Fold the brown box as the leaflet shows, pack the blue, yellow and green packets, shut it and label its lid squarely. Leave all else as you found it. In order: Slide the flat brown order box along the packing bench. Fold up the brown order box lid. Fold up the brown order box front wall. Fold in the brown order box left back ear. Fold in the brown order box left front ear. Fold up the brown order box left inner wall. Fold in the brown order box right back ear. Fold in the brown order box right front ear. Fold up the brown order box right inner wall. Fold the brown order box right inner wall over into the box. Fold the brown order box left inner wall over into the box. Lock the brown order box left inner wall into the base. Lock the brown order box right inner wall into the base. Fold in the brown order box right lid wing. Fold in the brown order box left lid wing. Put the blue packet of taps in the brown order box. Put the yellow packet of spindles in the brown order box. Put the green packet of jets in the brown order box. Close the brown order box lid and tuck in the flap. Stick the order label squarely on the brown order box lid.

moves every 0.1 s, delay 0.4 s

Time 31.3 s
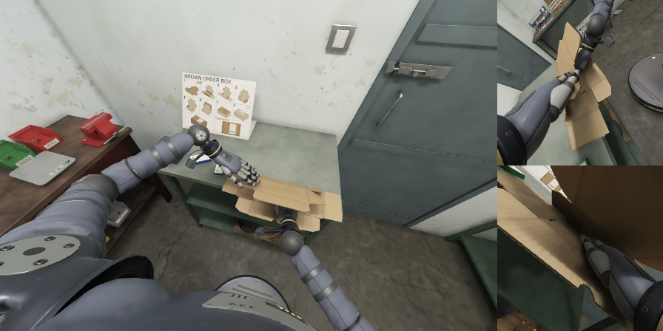C550 R536672332504591542509457590030t555604574i527644597m504654602r482645598l461622587e574634221 L485635349500600500404500527029t555396574i528356597m504347602r482355597l461379588e406593309 E515550

Rm500491509r500493507l500501501 L467490521i499501502
R501511497i500494506 L457492516
R501503498m500491510l500498503 L463502500500496499500
R502492499l500498502 L477516481500490497500i500500499
R505479494491496500500m501491509r500494507 L487524469500487496500i500499499
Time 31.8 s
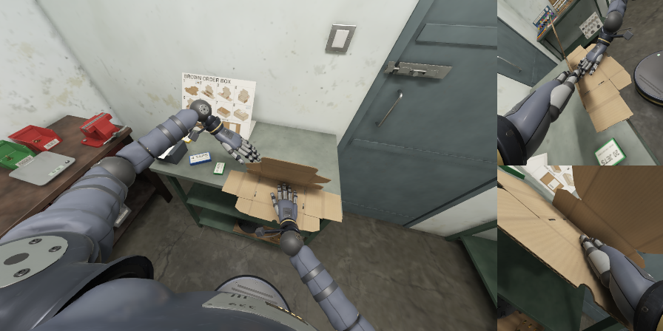C550 R535673332504590542509457590030t556604574i527644596m505654601r483645597l460624582e574634221 L481626367500600500404500528029t555396574i528357597m504347602r482355597l461379588e411587316 E515550

R509467486487491500500i500497503m500492507r500497503e539489513 L489525466500486496500
R511461482486487500500i500503497m500500499r500503497e547484516 L491526465499485495500
R511462483487486500500i500505495m500507493r500506494e544481518 L492527464499485495500
R510466489489484499500i500505495m500509491e539480521 L491528464500485495500
R509470494491483499500r500503497e535479523 L491526466500485495500e473484468
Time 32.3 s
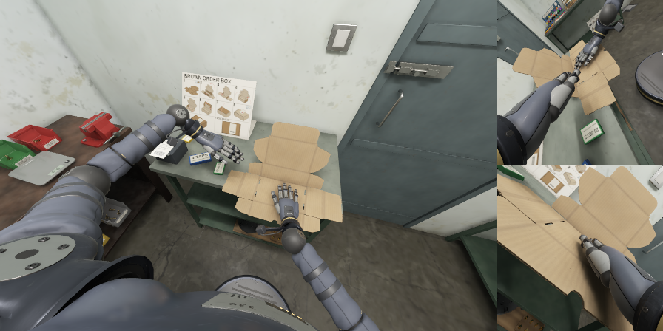C550 R537666329503594535506465593023t556604574i527638602m505645610r483639604l460623585e582631223 L467631360505600500401505513029t555396574i527357597m504347602r482355597l461379588e394588300 E515550

R508474498492483498500 L494518476499490497500
R508476501493484498500 L498507490
R509477503493484498500
R509476504493484498500
R508475505493483498500
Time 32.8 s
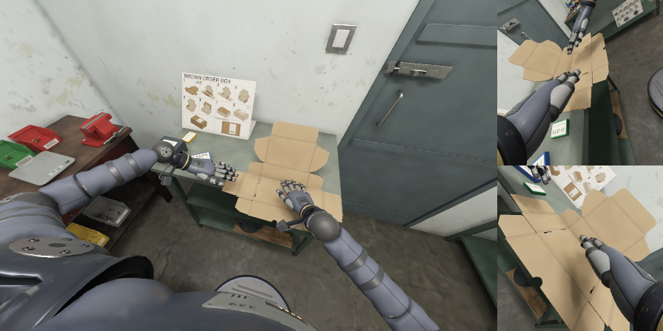C550 R542648323497599516479484596029t556604574i527643597m505653603r482645598l460623585e602621234 L462645341513599502402513486029t555396574i527357597m504347602r482355597l461379588e379583283 E515550

R507475505494483499500 L500500500
R504483504495488499500
R502493502
hold
R500500499
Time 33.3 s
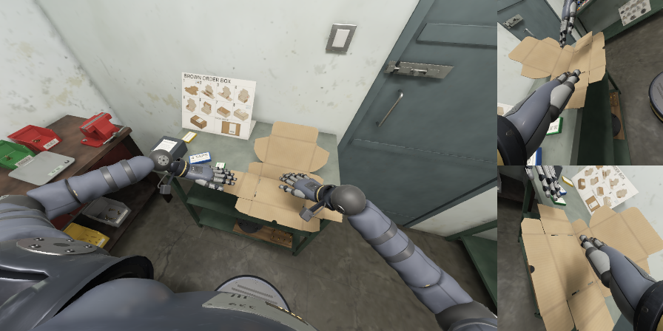C550 R546635324499600503450497586029t555604574i527643597m505653602r482645598l460623585e612609247 L462646340513599502402513484029t555396574i527357597m504347602r482355597l461379588e379583283 E515550

hold
Ll500501500
hold
hold
L500499499l499496495
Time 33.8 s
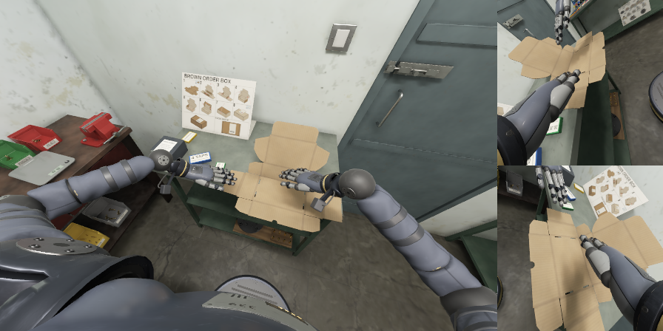C550 R547632325500600500443500583030t555604574i527643597m505653602r482645598l460623585e612608249 L462646340513599502402513485029t555396574i527357597m504347602r482355597l461379588e379583283 E515550

hold
hold
hold
Rt501500500
Rt514488507i498494507m499497503r500499501
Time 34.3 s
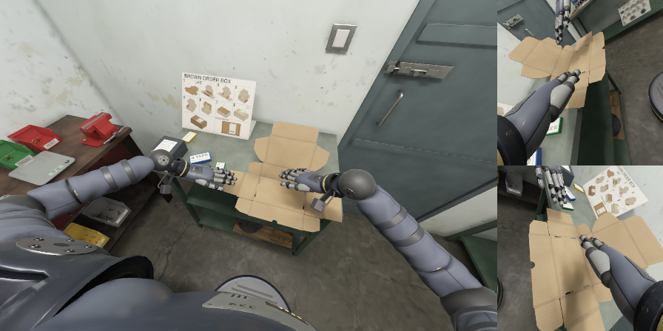C550 R547632325500600500444500583030t555604574i527643597m505653602r482645598l460623585e612608249 L462646340513599502402513485029t555396574i527357597m504347602r482355597l461381590e379583283 E515550

Rt523462524i497485515m499484513r501493507l502498503
Rt509432541i495469523m499474518r503485514l505493508
Rt471412544i496469520m500462518r504472519l509487514
Rt440418527m500472511l510485513
Ri499490505m500482505r502482509l506491508
Rt471475498m500492501r501488504l503496503
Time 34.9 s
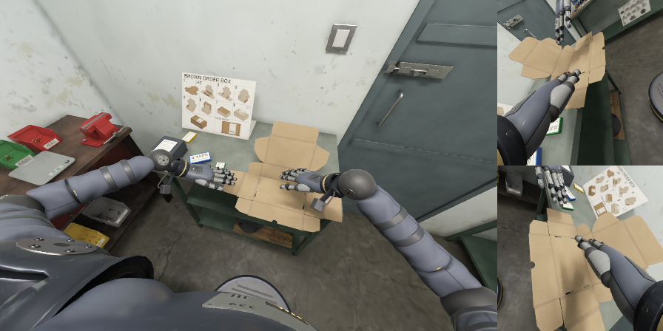C550 R547632325500600500444500583041t575583588i525634608m504643611r483641602l461622586e612608249 L462646340513599502402513485029t555396574i527357597m504347602r482355597l461379588e379583283 E515550

Rt490491498l502497502
R499500501499501500500t496497499 L502503494501498499500
R495501505495506498500 L508511477501492498500
R492502508491510496500i500502499 L514517462501487497500
R490502509490511496500l499502499 L516518458501487497500
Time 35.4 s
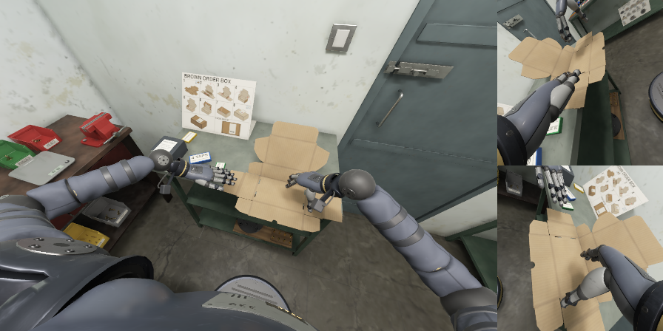C550 R547632324500600500444500583096t518489624i521604625m504607625r487609621l471605601e612608249 L462646340513599502402513485029t555396574i527357597m504347602r482355597l461379588e379583283 E515550

R491502509490511496500 L517516459501488497500e495507479
R492502509490510496500 L519515461501488496500e500522470
R492503509490510496500 L519514462501488496500e504534459
R492503510491510496500 L521512462502487497500e511543447
R491503511490511496500 L524510462502486498500e521549435
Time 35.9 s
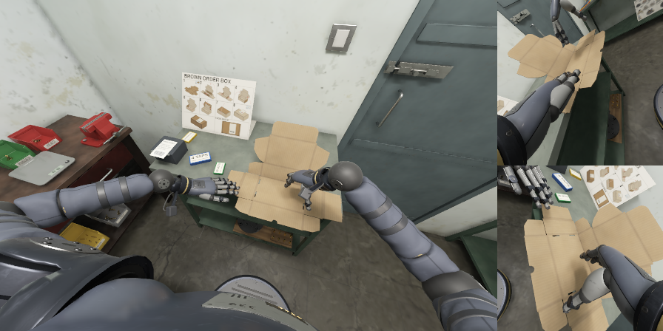C550 R544633327504599487456514589096t515487623i521602625m504606625r487607621l472603603e605609260 L468653325516598506407517468029t555396574i527357597m504347602r482355597l460379588e375582275 E515550

R491504511489511496500 L527508461502486498500e533548424
R492505510489511496500 L529509459502486498500
R494507508488509496500 L529510462502486498500
R495510505487508497500e484492517 L529512467503486498500
R496512504486507498500e490488517 L527521476503489498500l500501500
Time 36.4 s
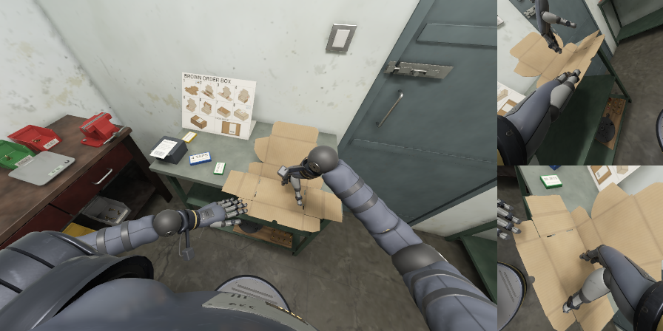C550 R539635332506594467476534591096t515487623i521602626m504606625r487607621l472604602e593607272 L481659305521597513419524447029t555396574i527357597m504347602r482355597l460379588e384605244 E515550

R497514505486507499500e492486517 L524531486503492498500
R497516504489506499500e494488513 L519531500502495498500
R497517503493504499500e497491508 L513524512l499496495
R498519501496502500500e501494504 L511512523
R499520500e502499500 L512502529
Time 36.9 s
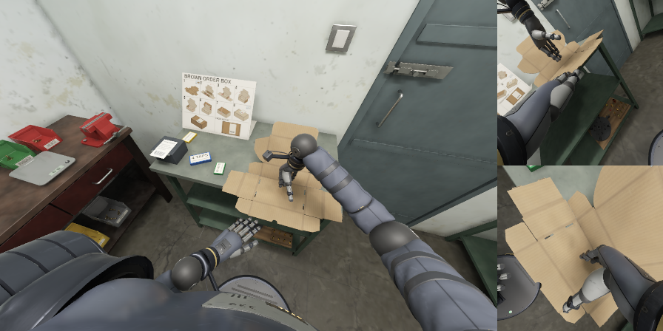C550 R536639335504583444492556582096t515487623i521602626m504606625r487607621l472604602e585602282 L495667289521595522434530431029t555396574i527357597m504347602r482355597l461380589e412615209 E515550

R501515500e501502498 L509491521
R501512497m500505500 L503483506
Ri500508497m500508499r501504499 L500479500r500499499
R501511496i500510497m500510499r501505499 L500478503500500500500
Ri500511496m500511499 L502478508m500498498r501499498
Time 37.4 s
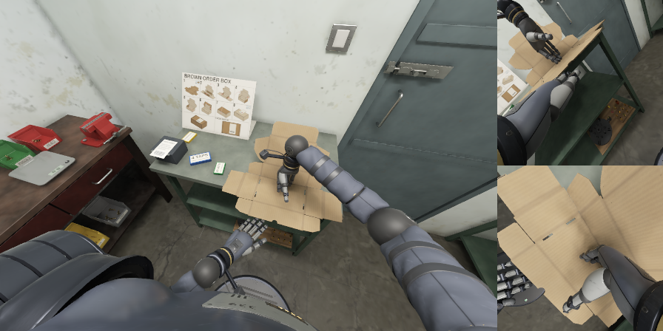C550 R535647336502578437497563578096t515487623i521600626m504600626r487604622l472604602e585599285 L503675298521595524437532429029t555396574i527357597m504347602r482355598l461380588e419623217 E515550

Ri500512496m500513499r501506499 L503479511r500498496
Ri500512495m500513498r501506499 L504481514m500497497r500496495
Ri500513495m500514498 L505483517m500497497r500496495
Ri500513495m500515498r501506498 L506486519r500496496
Ri500513495m500515498r501506498 L506489520r500496495
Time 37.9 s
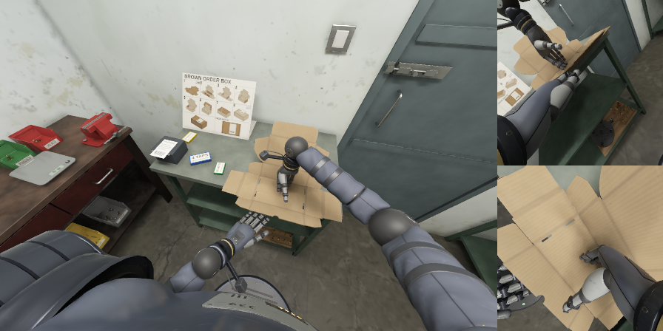C550 R535647337502579439497561579096t515488623i521600626m504600626r487604622l472604602e585599285 L503665300521595523437531429028t555396574i527357597m505348604r483358601l460379588e418623220 E515550

Ri500514494m501516497r501506498 L506493522m499496494r499495495
Rm501516497 L507497524m498495494r499495495
Ri501514494m501517497 L507501524m498496494r498496495
L506505524m499496494r498495493
Rm501517497 L506509523m499496493r498496495
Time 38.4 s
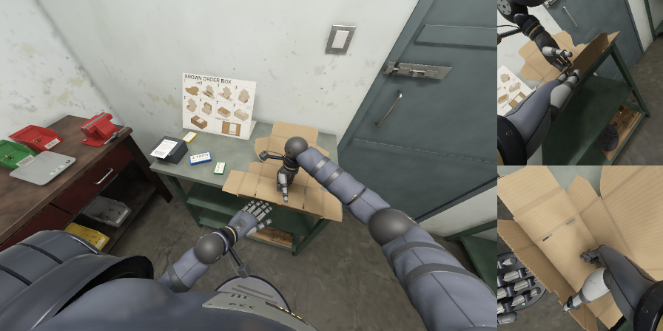C549 R535647337502579439497561579096t515488623i521603625m504602626r488607622l472604602e586599285 L506658308521595523437531429028t555396574i527357597m505349605r484358600l460379588e421627229 E515550

Rr500502499 L505512522r498496495
Rm501517497 L504511517m498495492r500502503
Rm501518497 Lm498496492r501504505
Rm501518496r500501500 Lm497496493
Rm501519496 Lm498497493r501501502
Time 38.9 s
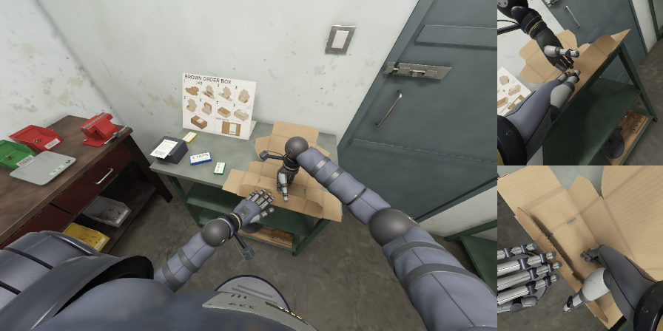C549 R535647337502579439497561579096t515488623i521606624m504604625r488609621l472604602e586599285 L509659319522595524437532430029t555396574i527357597m505348604r482352593l460379588e424631239 E515550

Rr500499500 L497500493m498498494r500501502
Rm501520496 L493493480m500501502r500502503
Ri501509496r500498500 L490493472m501503505r500502502
Ri501508496m501520495 L487499471m502503507
Rm501520495r500499501 L484504475r500501501
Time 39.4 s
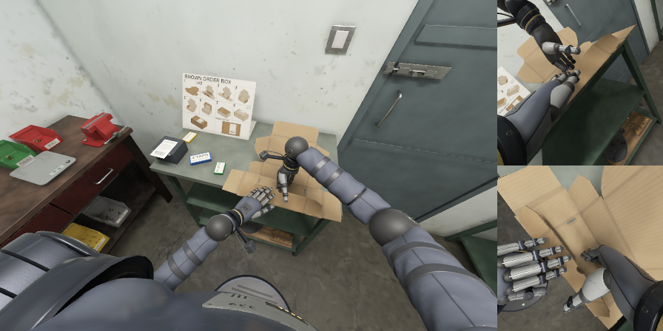C549 R535646337502579439497561579096t515488623i521608623m504604625r488609621l472604602e586599285 L509660321522594525437533430031t555396574i527357597m503342595r483353595l460379588e424631239 E515550

Ri501507497m501521495 L480506479498501501500m500503505l500501500
Ri501506498 L475505484496504503500m500502503
L471504488495506505500
Ri501505498 L478503494496505504500r500500499l499496495
Ri501505498m501522494 L490501500
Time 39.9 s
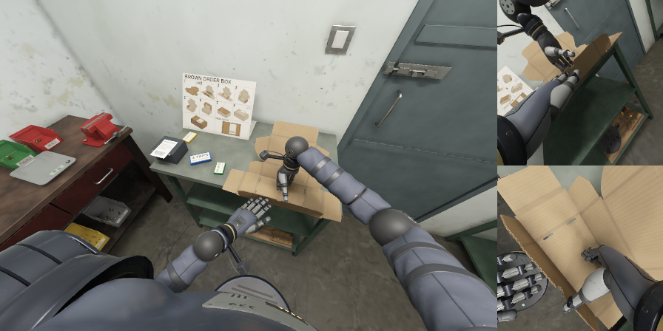C549 R535646337501580439497561580096t515488623i521609623m504605626r488607621l472604602e586599285 L502658306521595524437532429030t555396574i527357597m505345600r483355597l460379588e416623224 E515550

Ri501505498 Lm500500499
Ri501504498
Rm501523494 Lm500500499
Ri501503499
hold
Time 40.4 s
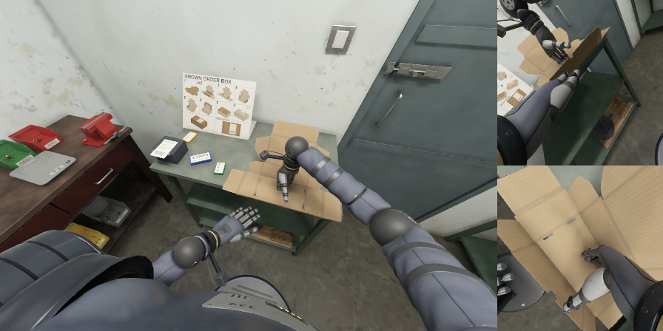C549 R535646337502579439497561579096t515488623i521608623m504605626r488607622l472604602e586599285 L492659300518597518431525433029t555396574i527357597m505347602r483356597l460380589e404618226 E515550

Ri501502499m500524493 L501503504
Ri501502499 L501503505
Ri501501499m500525493
L500501503
Ri501499500
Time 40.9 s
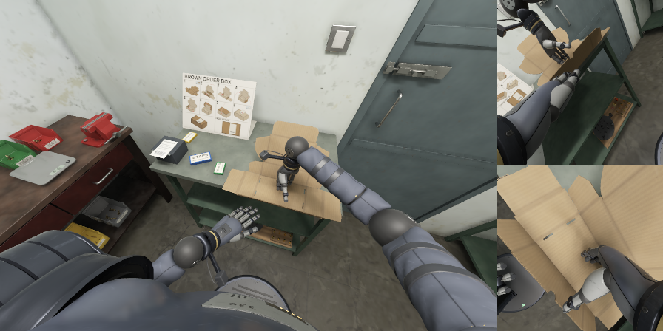C549 R535646337501580439497561579096t515488623i521608623m504605626r488607622l472604602e586599285 L492659300518597518431525432029t555396574i527357597m505347601r483355597l460379588e404618227 E515550

Ri500496501m500526492 L499501503
R501514496495499500500i500494502 L485501509496502504500
R501513495i500492503 L466501517493504508500
R500513494495498500500i500498501 L457500523492506509500
R500513493i500503500 L457500525492508508500
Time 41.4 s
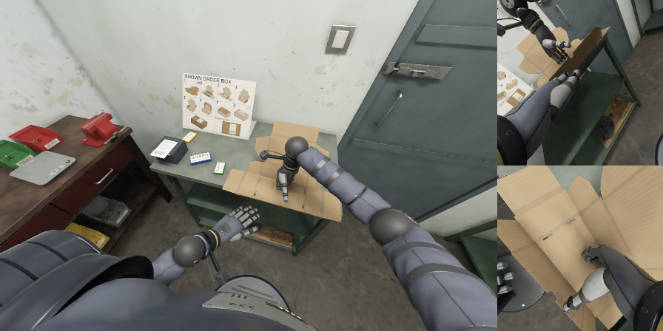C549 R535646337502580439497561579096t515488623i521608623m504604626r488607622l472604602e586599285 L492660301518597518431525432029t555396574i527357597m505347601r483355597l460379588e404618227 E515550

R500513493494498500500m501525493 L461500527493512507500
R501514493 L464499530496515506500
R501514493m502522494 L467498533497516504500
R501514494494499501500m503521495 L470498535497517503500
Rm503520496 L477499540498517502500e498481534
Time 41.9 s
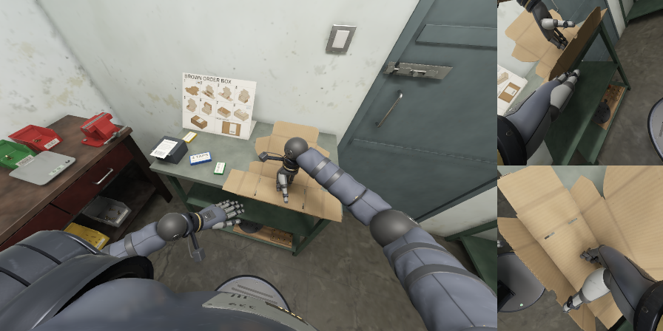C549 R535646336504580440496560580096t515488623i521606624m503608624r488607622l472604602e586599285 L471660310505600504420507441029t555396574i527357597m505347601r483355597l460379588e383603251 E515550

Rm503519496 L486499545499517500500e510504526
Rm504518496 L495500548499517498500
Rm504518497 L500500549500517497500
Rm504517497 L504501551500517497500
Rm504517497 L506502553500517498500
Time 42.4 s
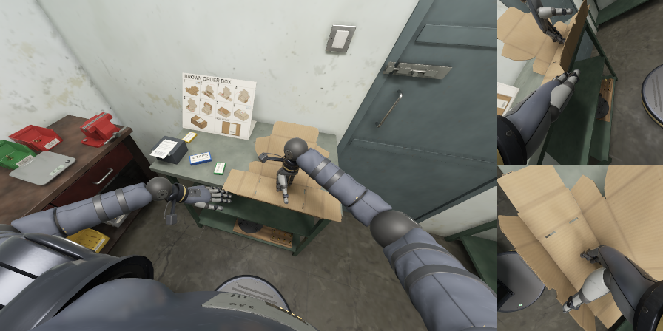C550 R535647335504580440496560580096t515488623i521606624m503609624r488607622l472604602e586599284 L457659329500600500405500469029t555396574i527357597m505347601r483355597l460379588e378589273 E515550

Rm504516497 L511503552500515498500
Rm504516498 L515504551500511498500
Rm504516498 L519505550501509498500l500501500
Rm504515498 L521506549501508498500
L519506543500506498500
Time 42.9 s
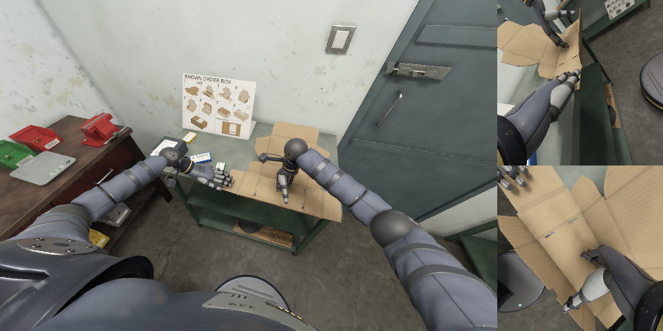C550 R535647335504580441496559580096t515488623i521606624m503608624r488607622l472604602e587599284 L459659356505600499400505499029t555396574i527357597m505347601r483355597l460379588e396602291 E515550

L516505536500504499500l499496495
L513505531500504499500
Rm504515498 L509504522
L504503510500501500500
hold
